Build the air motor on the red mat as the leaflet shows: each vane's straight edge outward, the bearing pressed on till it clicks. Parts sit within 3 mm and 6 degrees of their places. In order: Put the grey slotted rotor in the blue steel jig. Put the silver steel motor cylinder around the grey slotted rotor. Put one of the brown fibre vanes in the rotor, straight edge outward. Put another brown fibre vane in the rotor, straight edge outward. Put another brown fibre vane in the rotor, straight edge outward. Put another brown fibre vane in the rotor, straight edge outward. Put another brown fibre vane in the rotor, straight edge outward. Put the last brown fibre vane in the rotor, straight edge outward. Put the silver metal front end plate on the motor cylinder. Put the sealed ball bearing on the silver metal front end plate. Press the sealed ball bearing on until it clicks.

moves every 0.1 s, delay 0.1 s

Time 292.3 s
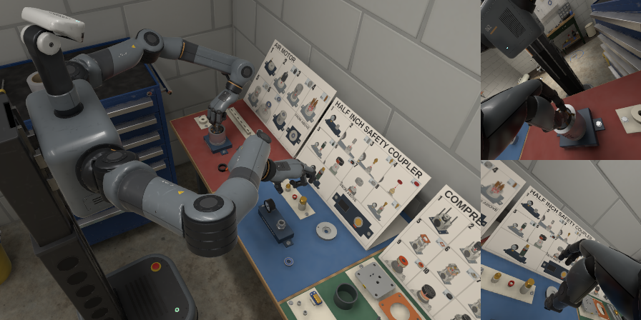C546 R541719434533594509591466524078t517499623i528594625m506594625r487540567e486643345 L476739527491599491569512571000t521456622i525441623m506456575r487460567e421663539

hold
hold
L500500501500499500500
L500500501500497500500
L499500500500495499500
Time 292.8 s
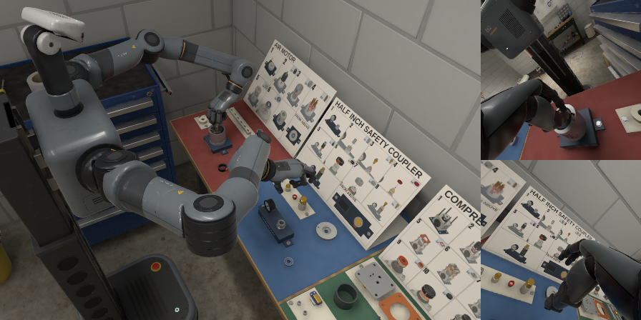C546 R541719434533594509591466524078t517499623i528594625m506594625r487540567e486643345 L476739527491599491569513572000t521456622i525441623m506456575r487460567e421664539

L499500500500493499500
L499500500500492500500
L499500501500492500500
L499500500500494500500
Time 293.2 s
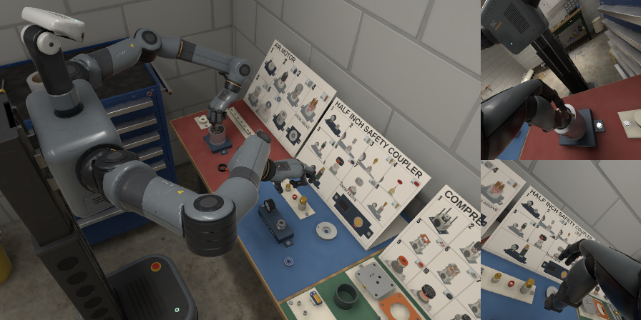C546 R541719434533594509591466524078t517499623i528594625m506594625r487540567e486643345 L476739527492599491561512579000t520456622i525441623m506456575r487460567e418663541

L499500500500496500500
hold
hold
hold
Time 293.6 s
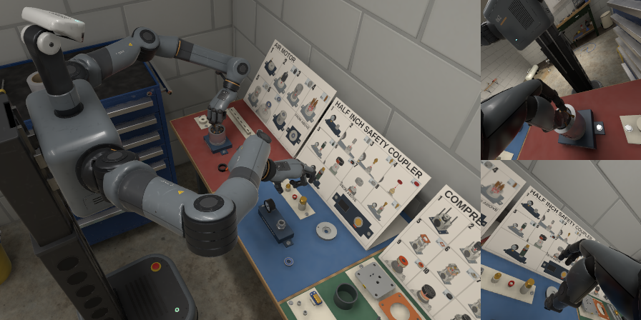C546 R541719434533594509591466524078t517499623i528594625m506594625r487540567e486643345 L476739527493599490557512582000t520456622i525441623m506456575r487460567e417663542

Lt494509502i500501500
Lt493512503i500501500
Lt493512503i500499500
Lt498504501i500500499
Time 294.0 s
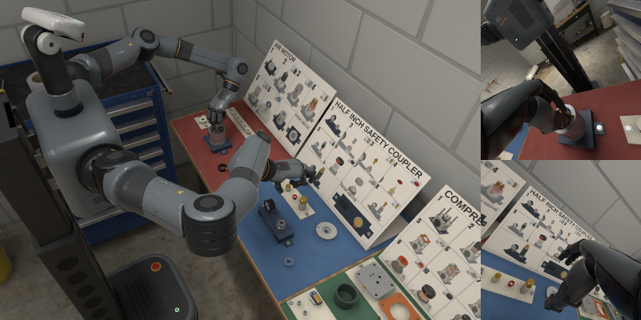C546 R541719434533594509591466524078t517499623i528594625m506594625r487540567e486643345 L476739527493599490557512582001t514466625i525441623m506456575r487460567e417663542

Lt502497499i500501500
Lt503494499i500501500
Lt503496499
hold
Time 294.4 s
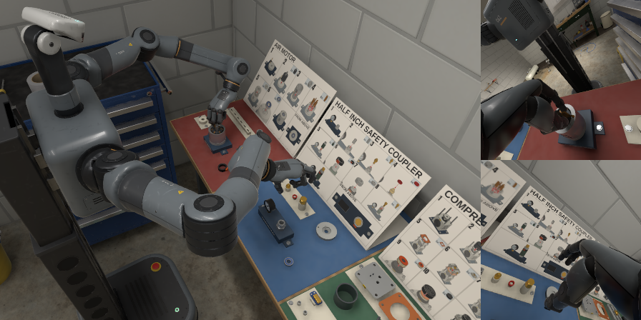C546 R541719434533594509591466524078t517499623i528594625m506594625r487540567e486643345 L476739527493599490557512582000t516462624i525441623m506456575r487460567e417663542

Lt501499500
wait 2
L500497500t500510500i501494502
L500492500
L500485500
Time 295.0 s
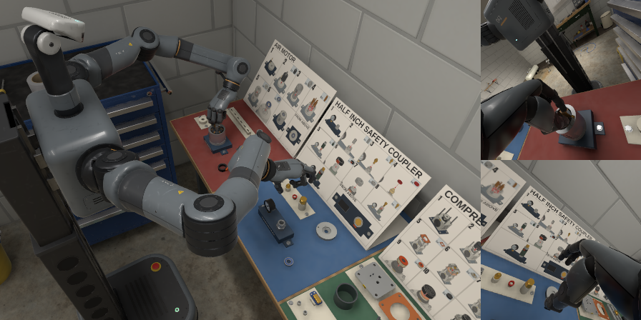C546 R541719434533594509591466524078t517499623i528594625m506594625r487540567e486643345 L476738527493599490557512582005t517468624i525436625m506456575r487460567e417662542

L499480499500501500500i500499500
L500476498500505499500
L500475497501509498500i500501500
L500478496502514497500
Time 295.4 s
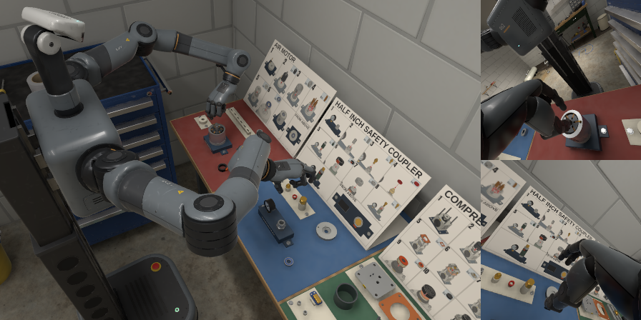C546 R541719434533594509591466524078t517499623i528594625m506594625r487540567e486643345 L476728527494599492563510577009t517471624i525435625m506456575r487460567e416657543

L500483496502516497500
L500489496501513498500
L500494497501509499500
hold
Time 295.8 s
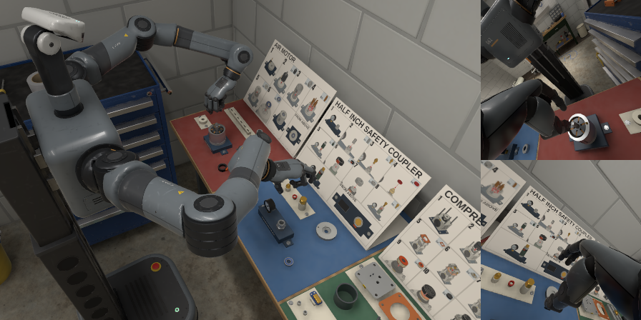C546 R541719434533594509591466524078t517499623i528594625m506594625r487540567e486643345 L476723525497600495577506564009t517471624i525436625m506456575r487460567e417652542

hold
L500500500
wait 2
Lt500501500i500498500
Lt500510501i501487502m500499511
Lt500524502i502475502m500485534
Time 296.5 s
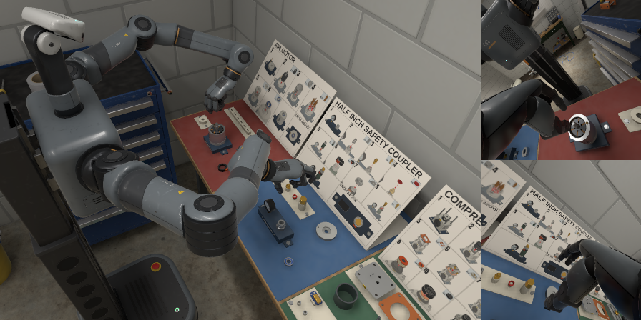C546 R541719434533594509591466524078t517499623i528594625m506594625r487540567e486643345 L476723525496600495577506563013t517474624i525432626m506456578r487460567e417652541

Lt500532500i503465499m500463545
Lt500531497m500443535
Li502484496m500457515
Lm500475501
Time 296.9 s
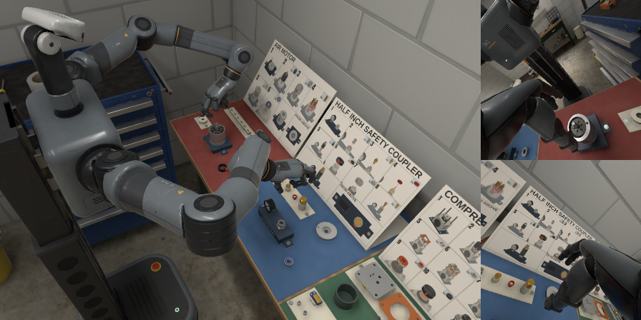C546 R541719434533594509591466524078t517499623i528594625m506594625r487540567e486643345 L476723525496600495577506563092t517509623i529397625m506404626r487460567e417652541

Lm500489499
Lm500493500
L500500500500502500500t500496501i500503500m500508500
L500501499501505499500t500490502i499508500m500512500
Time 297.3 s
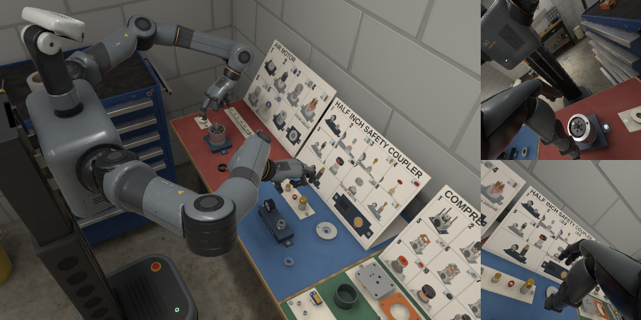C546 R541719434533594509591466524078t517499623i528594625m506594625r487540567e486643345 L476723525496600495578506563096t517511622i528400625m506396625r487460567e417652541

L501502497502510498500t500488501i499509499m500511500
L501503496503515498500t500487500m500511500
L500503496503516498500t500489500i499507499m500512500
L500504497502513499500t500489500i499511500m500512500
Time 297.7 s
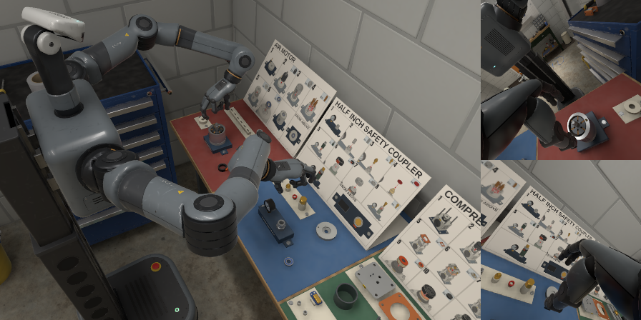C546 R541719434533594509591466524078t517499623i528594625m506594625r487540567e486643345 L476724524499600499589501547068t517496624i527410625m506413625r487460567e419651540

L500505498501508499500t500487500i499513500m500512500
L500505499501504499500t500489500i499512500m500512500
L500505500t500490500i499512500m500512500
L500505500t500491500i499511500m500505500
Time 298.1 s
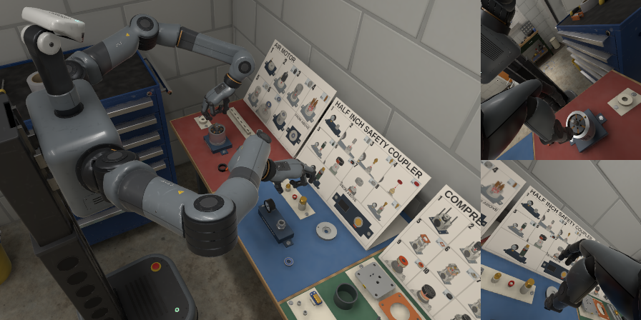C546 R541719434533594509591466524078t517499623i528594625m506594625r487540567e486643345 L476726523500600500592499539039t517482624i526426625m506428625r487460567e420651539

L500505500t500491500i500505500m500505500
L500505500t500501500m500502500
L500505501t500497499i500503499m500505499r500500499
L499505501t500498500i500502500m500502500
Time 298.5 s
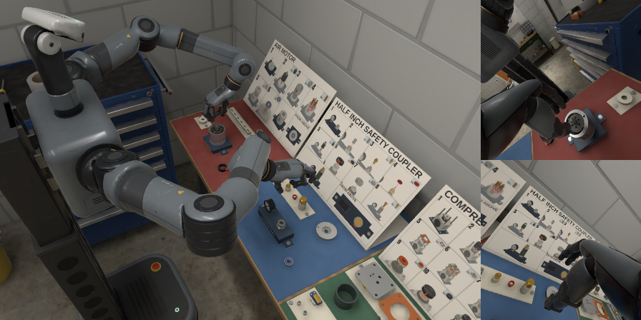C546 R541719434533594509591466524078t517499623i528594625m506594625r487540567e486643345 L477728524500600500592500539028t517477624i525432625m506433625r487460567e420652539

L499505500t500497500i500501500m500501500
L500505500t500494499i500502500m500502499r500500499
L500505500t500499500i500501500m500501500r500500501e504500498
L500505500t500496499i500502499m500502499r500499500
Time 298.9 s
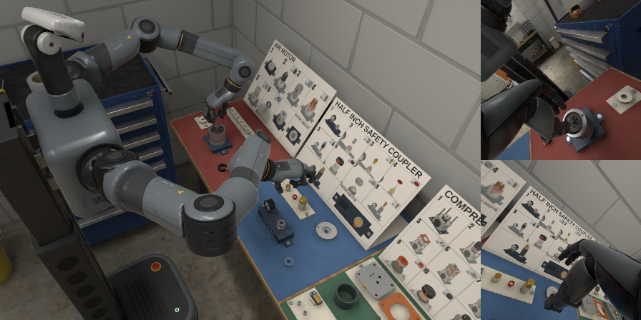C546 R541719434533594509591466524078t517499623i528594625m506594625r487540567e486643345 L476731524500600500592500540020t517472623i525435624m506435624r487460566e421653539

L500505500t500501500i500499500m500499500r500500501
L500506500
L500505500m500499501
L500504500t500501501
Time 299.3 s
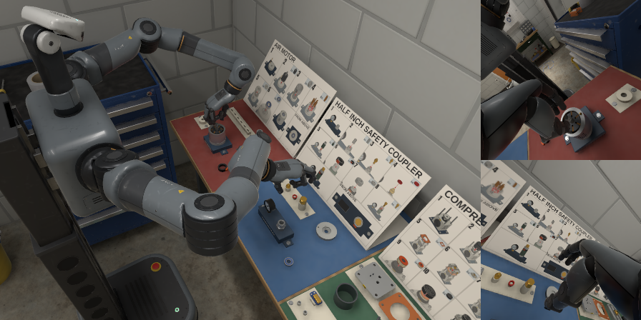C546 R541719434533594509591466524078t517499623i528594625m506594625r487540567e486643345 L476733524500600500592500540022t517472623i525434624m506434624r487460567e421654538

L500503500
hold
hold
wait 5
L500502500
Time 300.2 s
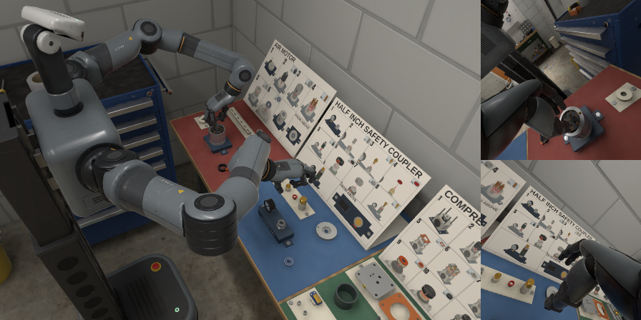C546 R541719434533594509591466524078t517499623i528594625m506594625r487540567e486643345 L476734524500600500592500540022t517473624i525434624m506434625r487460567e421654538

L500504500
L500506500500500501500
L500507500
L500507500
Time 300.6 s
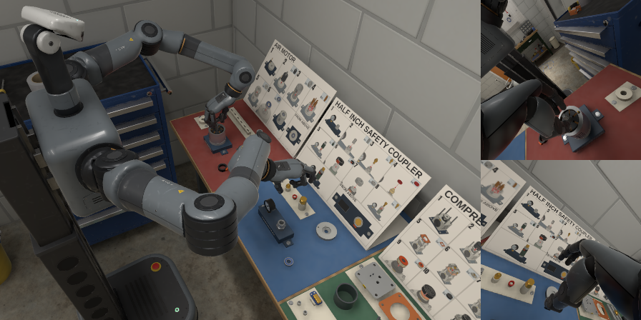C546 R541719434533594509591466524078t517499623i528594625m506594625r487540567e486643345 L476736523499600500592500540022t517473624i525434624m506434625r487460567e422656538

L500507500
L499506500
L499504500
L500502500
